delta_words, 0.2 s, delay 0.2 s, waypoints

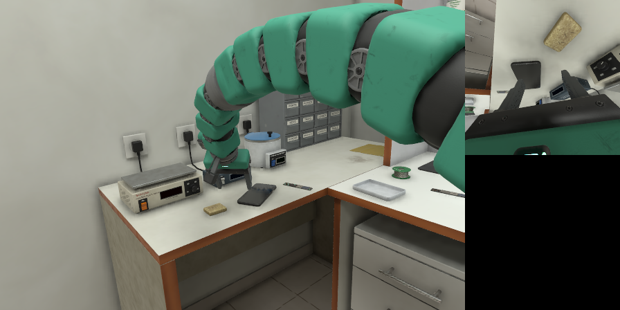R -15 314 819, 13 85 52, -97 0 23, 74. Camera 380, -2 27 96, 100 6 0

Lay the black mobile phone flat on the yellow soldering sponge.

R right 49 down 13 away 49 cw 9 open 21
